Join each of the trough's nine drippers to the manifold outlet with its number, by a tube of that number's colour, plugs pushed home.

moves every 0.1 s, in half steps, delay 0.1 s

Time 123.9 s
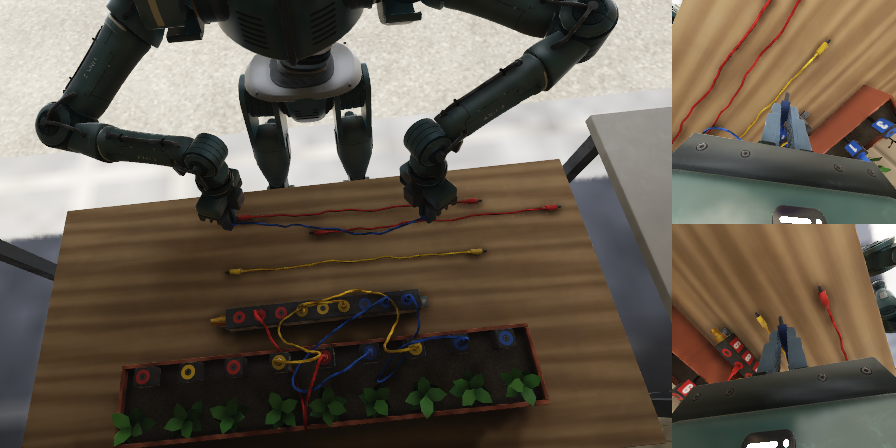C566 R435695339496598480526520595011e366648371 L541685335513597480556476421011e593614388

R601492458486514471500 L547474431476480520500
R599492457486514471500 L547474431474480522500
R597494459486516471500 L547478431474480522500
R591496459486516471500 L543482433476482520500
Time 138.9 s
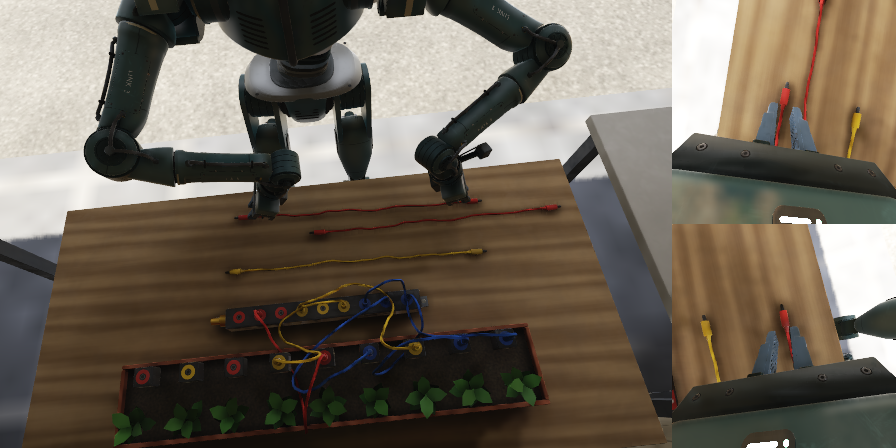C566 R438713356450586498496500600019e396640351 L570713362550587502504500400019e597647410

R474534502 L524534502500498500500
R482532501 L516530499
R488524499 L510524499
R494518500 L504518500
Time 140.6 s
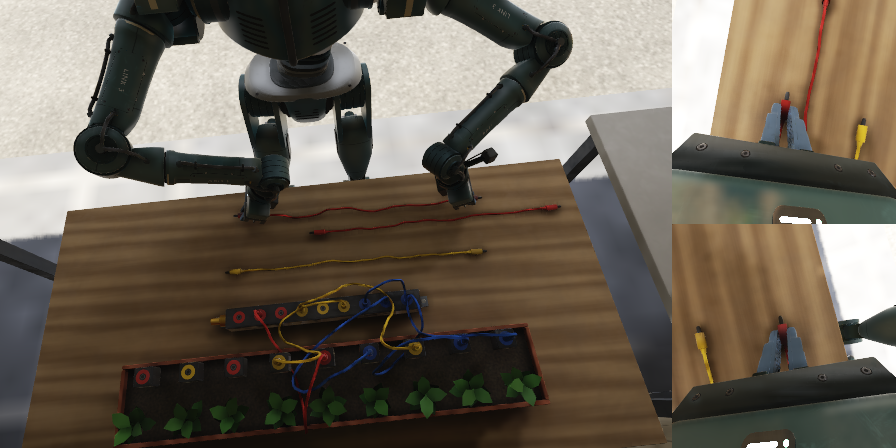C566 R434715356451587498496500600011e392639351 L572715362550587503506500400011e597647411

R511428459487514481500 L451438480487488519500
R507440456486518477500 L451452480484486525500
R506448450484518475500e453464512 L452462476484486527500
R506452444482518473500e457466515 L450466474484486527500
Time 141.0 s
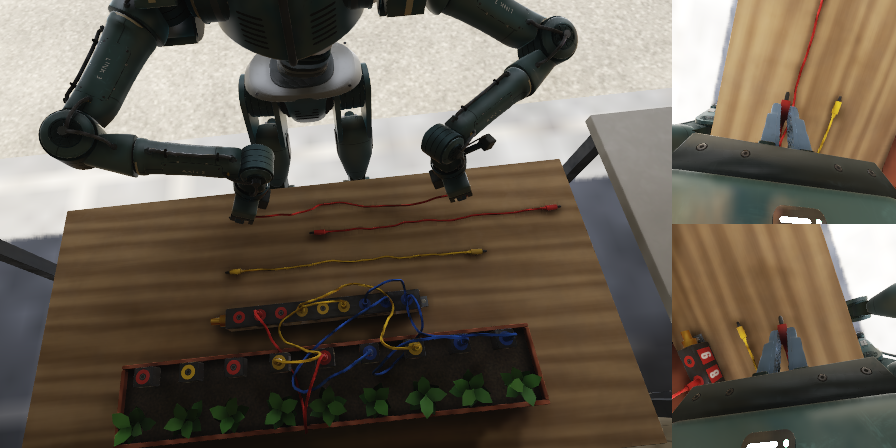C566 R436700346464593493508510599011e384631352 L562702358535594497516491402011e598644410

R504456442482518473500 L448470472484484527500
R503458440482518475500 L446472472484484527500
R501460436482518475500 L446474470482486525500
R501462434482518473500 L446478468482486525500
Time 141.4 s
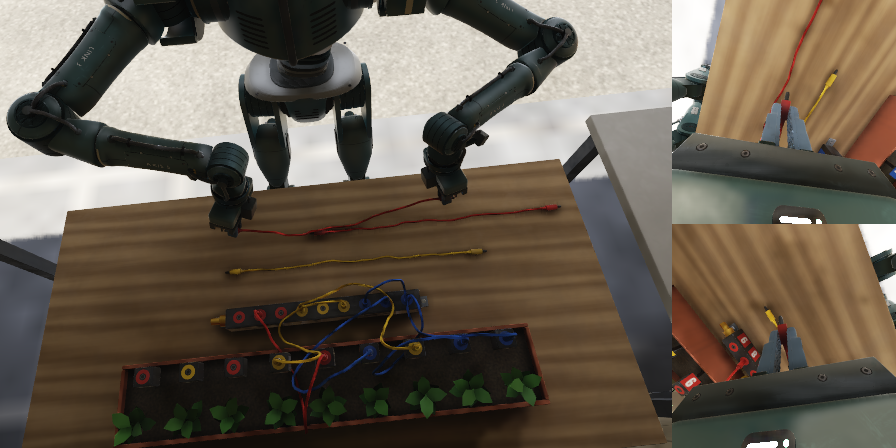C566 R437690333482597484525520595011e375624356 L550696352517598488529484406011e598644409

R501464432482518473500 L446482468484484527500
R501466432482518473500 L444484466484484527500
R501470432484518475500 L447486464482486527500
R501474432484518475500 L449488464482486527500
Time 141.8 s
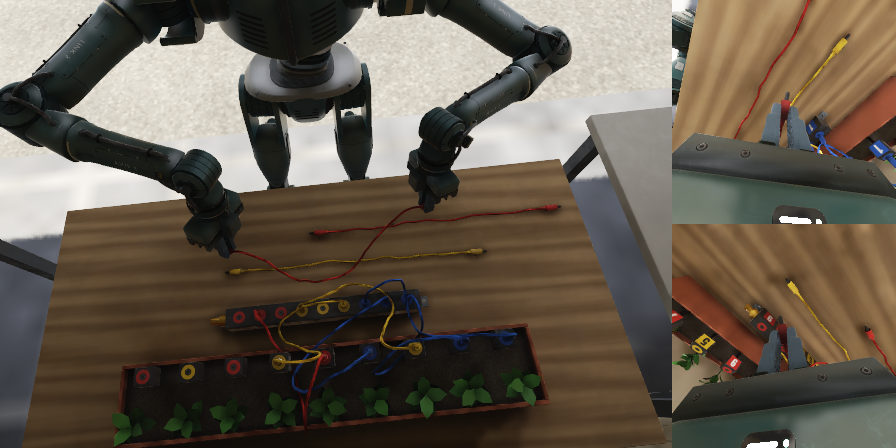C566 R437683318499596473542525587011e368623360 L538692345499597477544479412011e596647407

R503478434482518473500e483498513 L450490466484486527500
R503480434482520473500 L453490464484484527500
R503482438482518475500 L455492464482484527500
R503484440482518475500 L457496465482486525500e492516501
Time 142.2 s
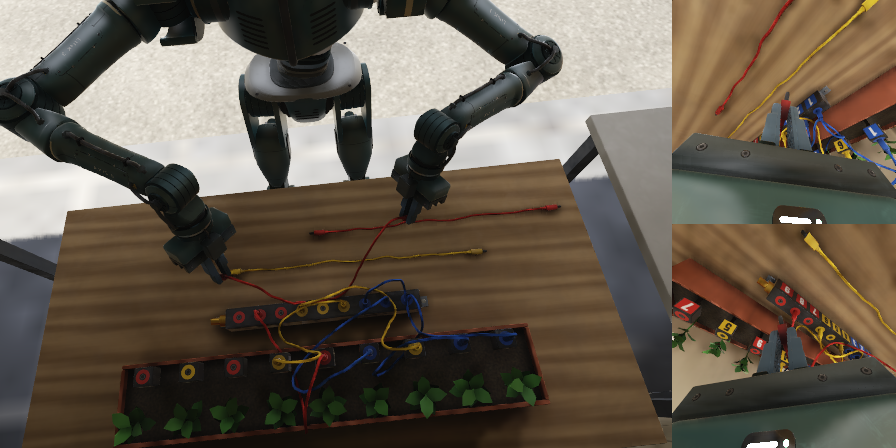C566 R437678304513591460559525576011e365623362 L527689337483592464558479421011e593651406

R503484440482518473500 L459498465482486525500
R502488442482518473500 L461498465484484527500
R504492444482518473500 L463500465484484527500
R506492448482518473500 L467500465482486527500
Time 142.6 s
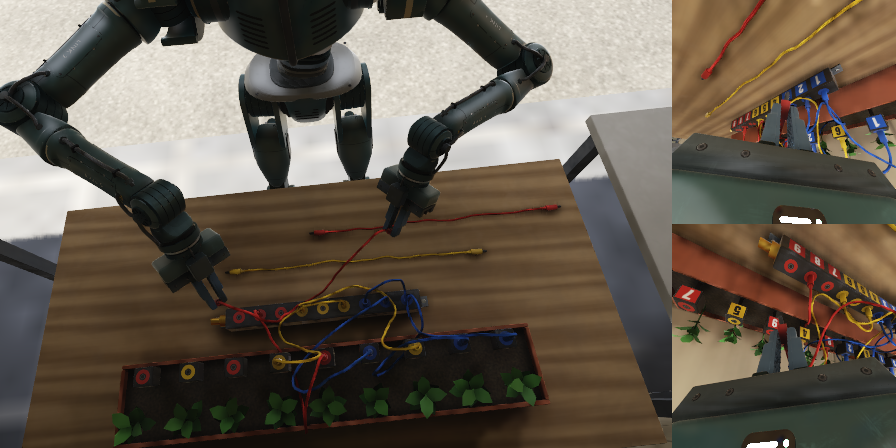C566 R438675291524581446574521564011e364626364 L518689329471582450570483431011e590656406

R508494450482518475500 L468502468482486527500
R507496454482518475500 L472502470482484527500
R507500456482520473500 L474502468482484527500
R505500458482520473500 L476504468482484525500
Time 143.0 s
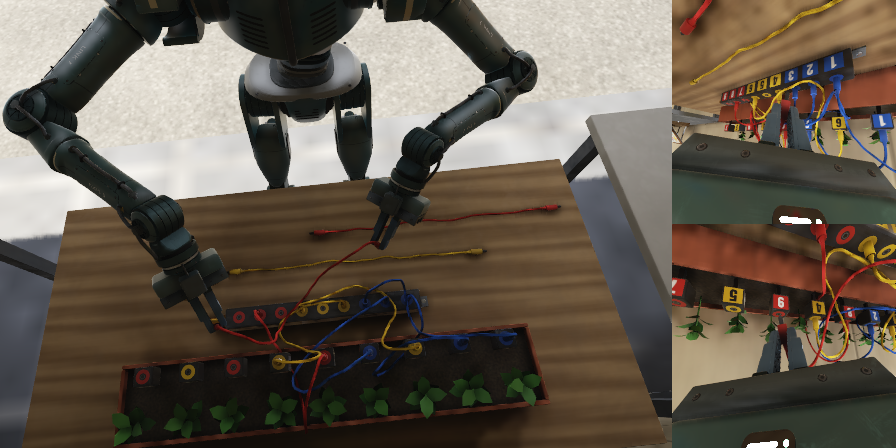C566 R440674280530567432585512551011e365631364 L512689322462568437580490441011e587663409

R507502460482518475500 L478504468482484525500
R509504461484516477500 L478506468484486525500
R513512457487512483500e525526490 L477514462489490517500
R515516457493506491500e531516482 L477518460493496508500
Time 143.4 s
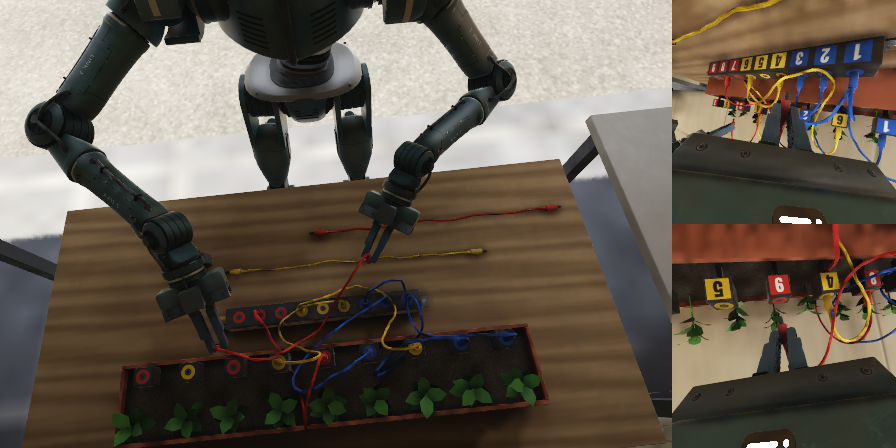C566 R442675271532552421593501538011e367639365 L507690315459552425587499451011e580671412

R510512471498502496500 L484512475498498504500
hold
L500500500
hold
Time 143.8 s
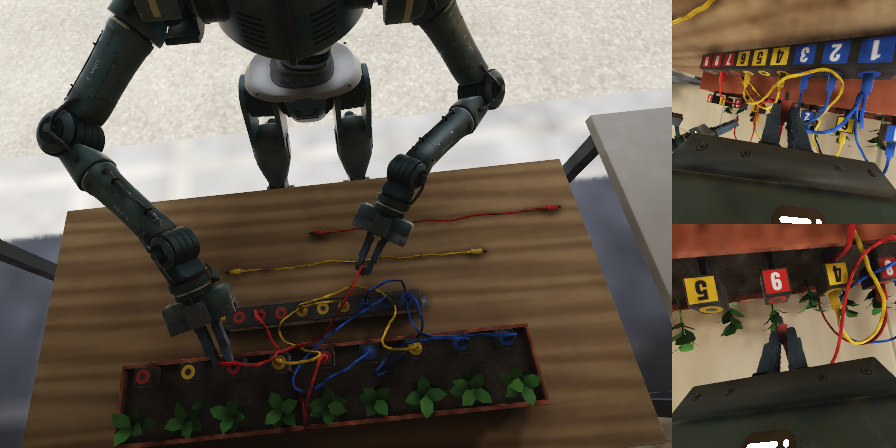C566 R443677266532550420593499536011e372641362 L504692310459549424588500452011e575675410

hold
R502514496
R505526492
R504526494
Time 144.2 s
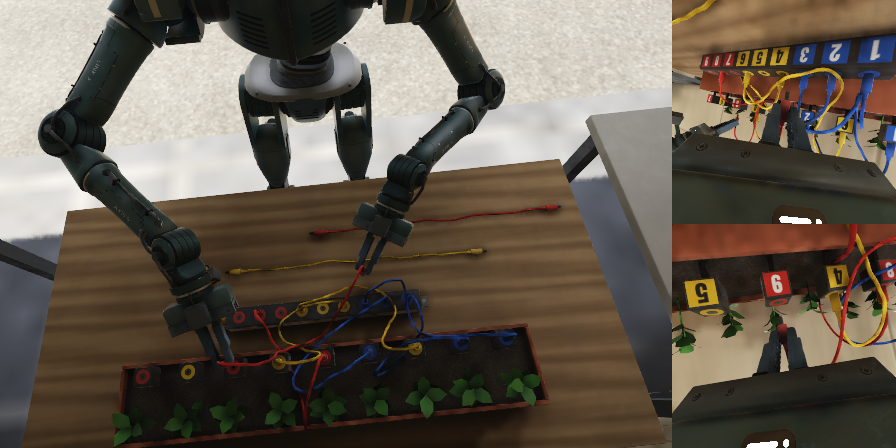C566 R443679266532550420593499536011e372642362 L504692310459549424588500452011e575675410

R502518496
R500514500
R500512500
R500510500
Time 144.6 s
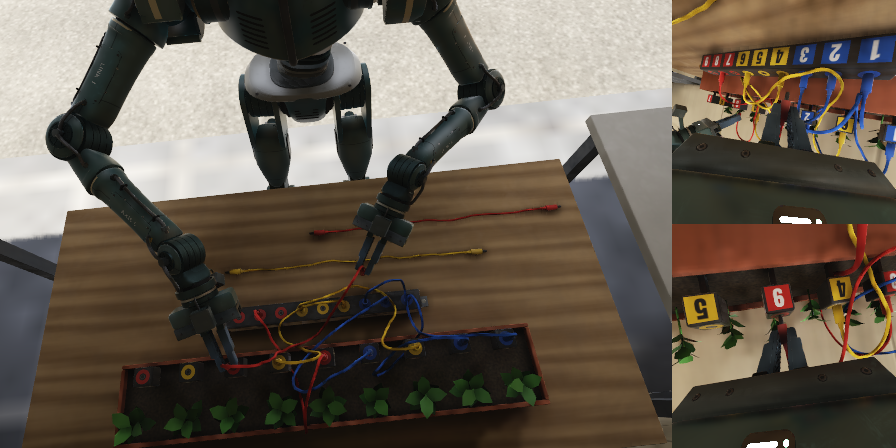C566 R444683265532550420593499536011e374644362 L504692310459550424588500452011e575675410

R500508500
R500508500502500502500 L500500500
R500508500
hold
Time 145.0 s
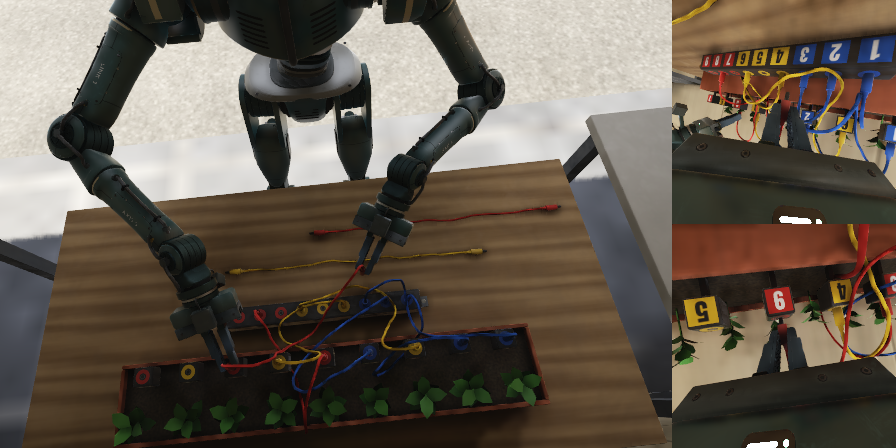C566 R444683265532550420593499536011e374645362 L504692310459549424588500452011e575675410

hold
hold
hold
hold
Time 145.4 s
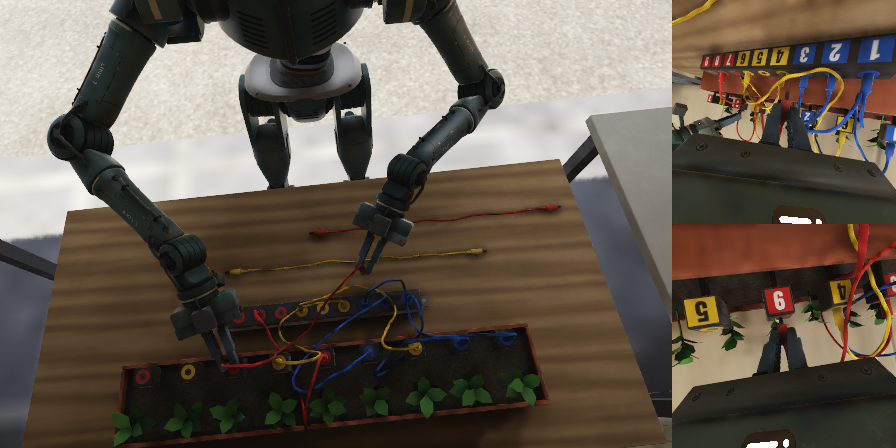C566 R444683265532550420593500536011e374645362 L504692310459549424588500452011e575675410

hold
hold
hold
hold
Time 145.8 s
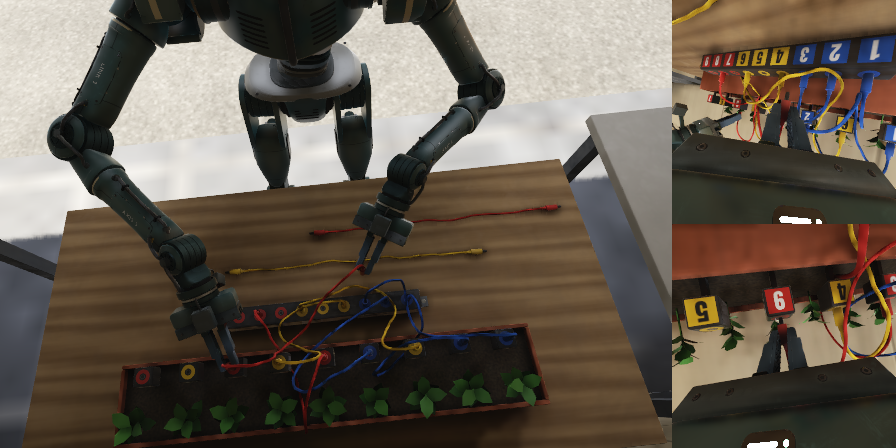C566 R444683265532550420593500536011e374645362 L504692310459549424588500452011e575675410

R500518500504500500500
R500530502506500502500
R498540504508502503500
R498546504510502503500
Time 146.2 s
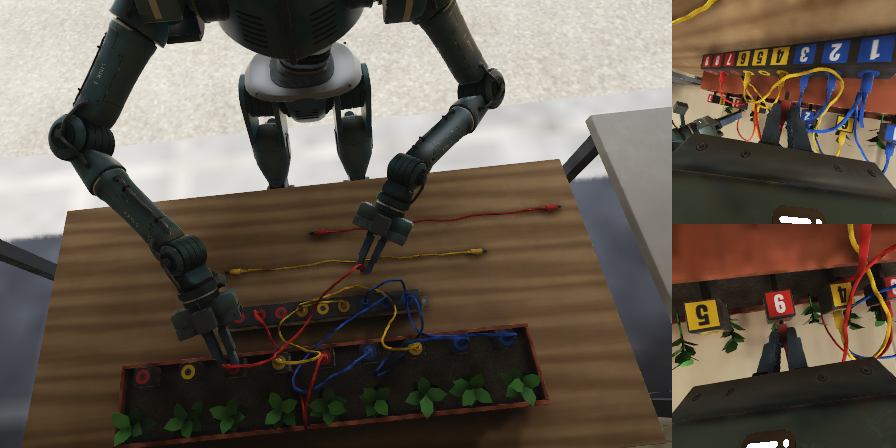C566 R444684265532551420593500536011e375645362 L504692311459549424588500452011e575675410

R498554506512500505500
R498560506
R498562506514500505500
hold
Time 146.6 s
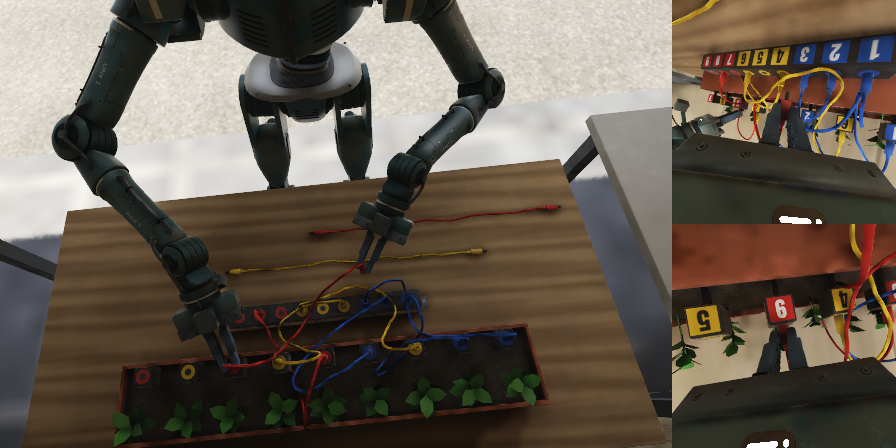C566 R444686265532550420593500536011e375646362 L504692311459549423588500452011e575675410

R498550506
R498546504512502503500
R498532502508502503500
R500518502504500500500
R500506500500500500500
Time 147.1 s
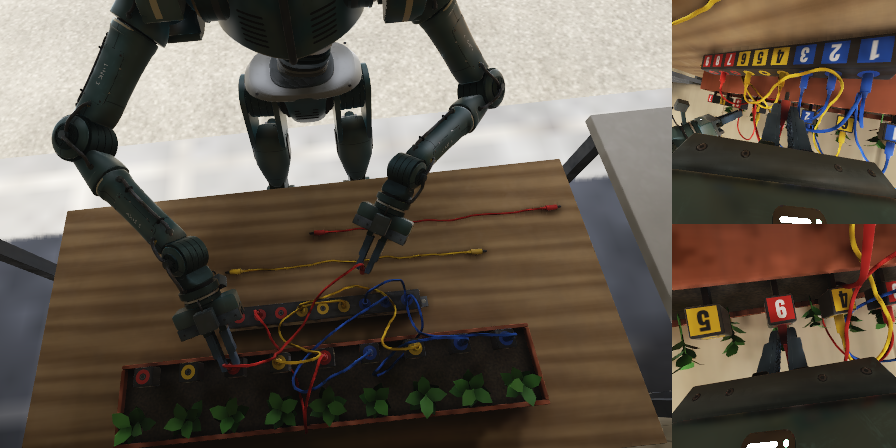C566 R444686265531551420593500536011e375646362 L504692311459549423588500452011e575675410

R500498498498500498500
R500494498
hold
hold
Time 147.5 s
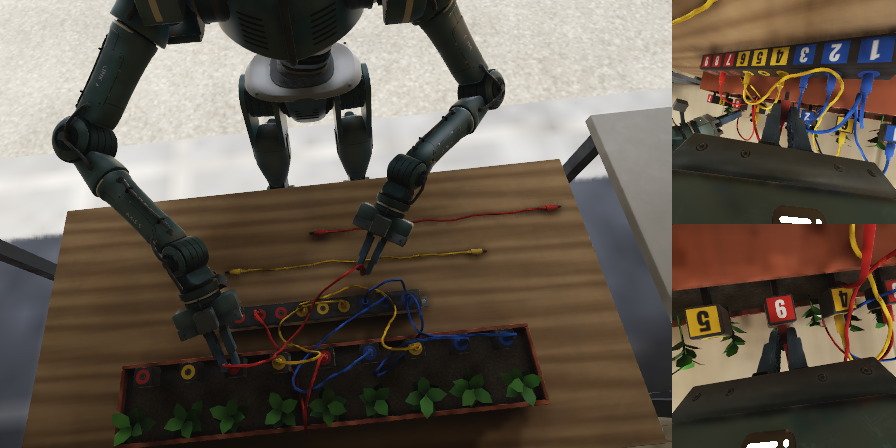C566 R444686265532550419593499536011e375647363 L504692310459550424588500452011e575675410

R500498498498500500513
R500500500500500500500e500496498
R500502500e500494496
L496502500
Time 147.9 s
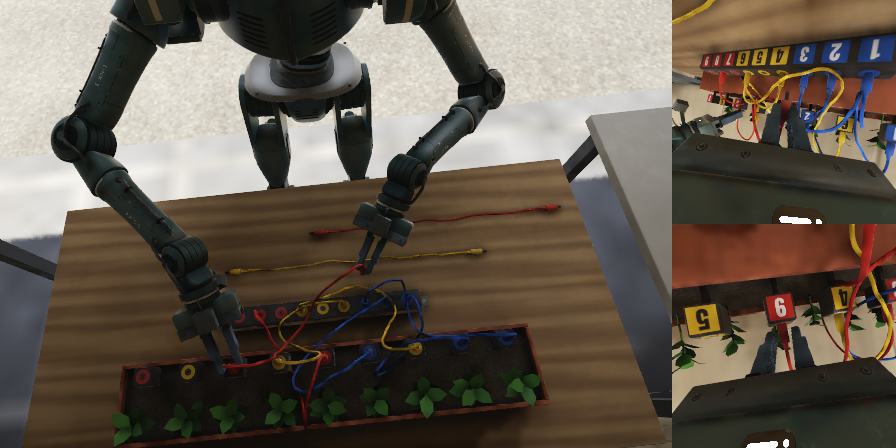C566 R444685265532550419593499536024e375646362 L504692310459549424588500452011e575675410

R498500506 L476500500
R495494516 L452500498
R490490525 L428500499
R485488533 L410502497
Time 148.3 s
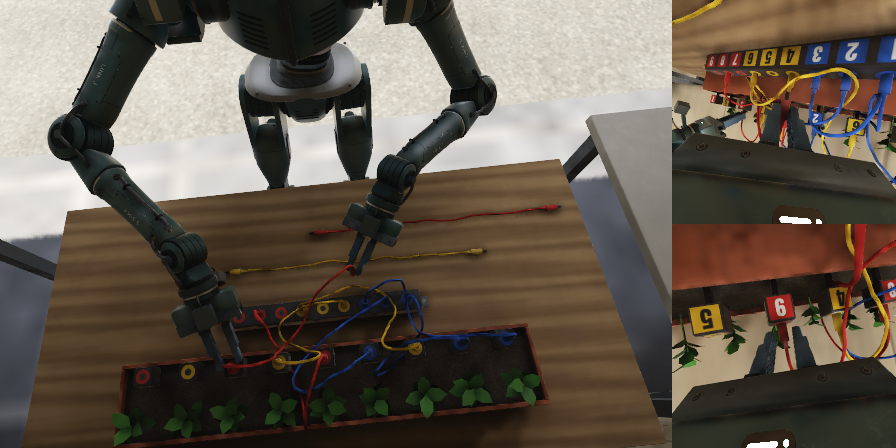C566 R443684267532550419593499536024e373646363 L497692310459550424588500452011e571678408

R483486541 L404500497
R480486549 L402500497
R478486556 L404500495
R475484564 L404502493
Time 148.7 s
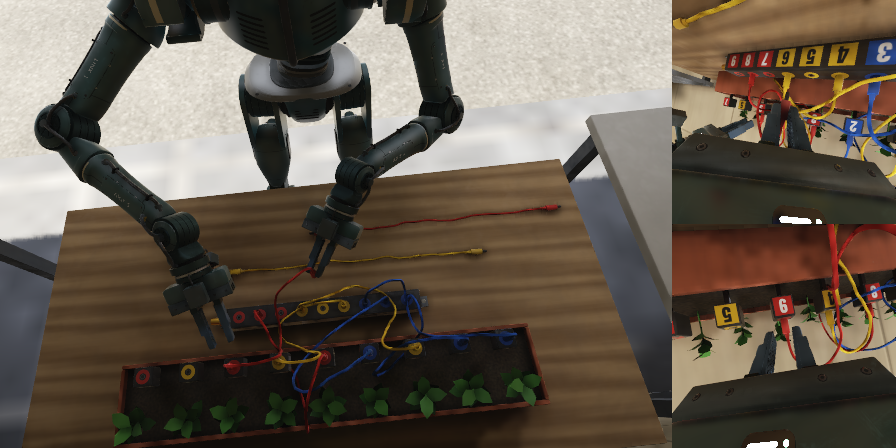C566 R439681277532550419593499536024e366645368 L476692309459550424588500452011e553685403

R470484574e448482546 L407502489
R468482580e446476552 L407502487
R466484582e447476558 L413504483
R460484583e449472562 L418508476
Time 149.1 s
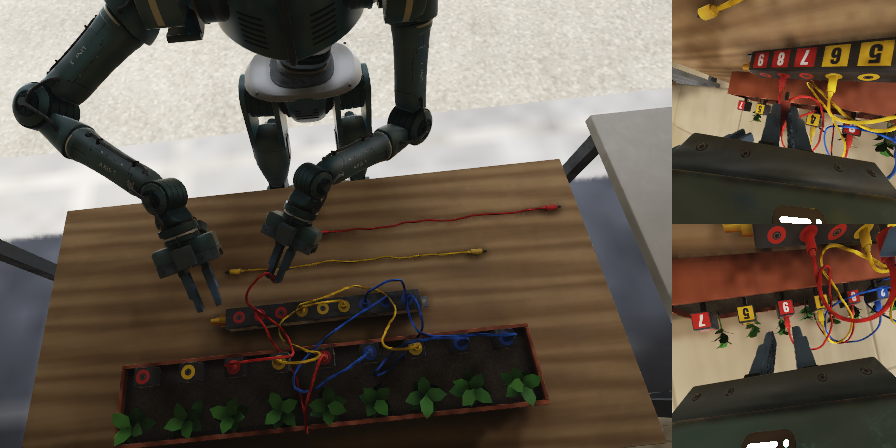C566 R433677293532550419593499536024e355642379 L455693307459550424588500452011e535686398

R457486571e453468563 L425516460
R456490553500500500500e462468557 L434520447
R460494525e473468540 L452522446
R465500505e484478525 L471522454
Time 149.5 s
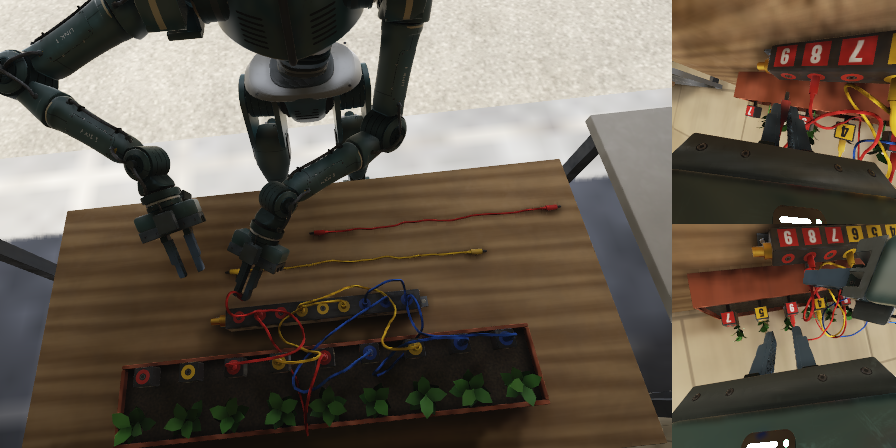C566 R423675307532550419593499536024e345635392 L439696298459550424588500452011e519682391

R480500498 L488514473
hold
L502500498
hold
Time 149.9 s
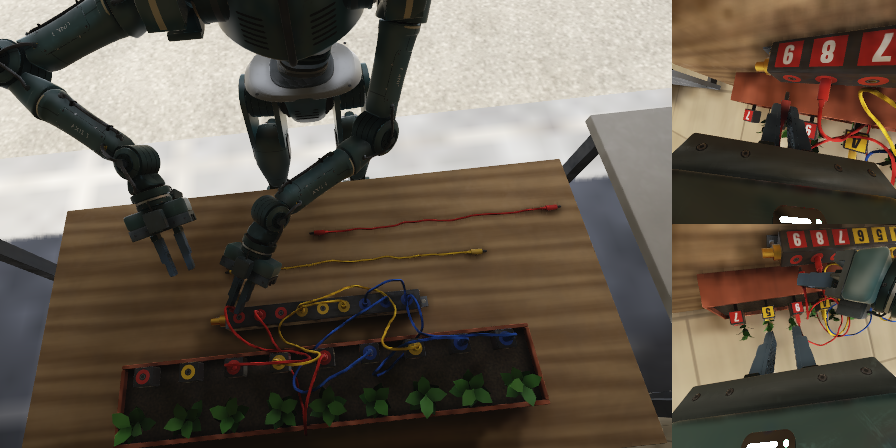C566 R420674307532550419593499536024e343632395 L437698293459549424588500452011e514679387

hold
L498510494
L497522488
L499522490
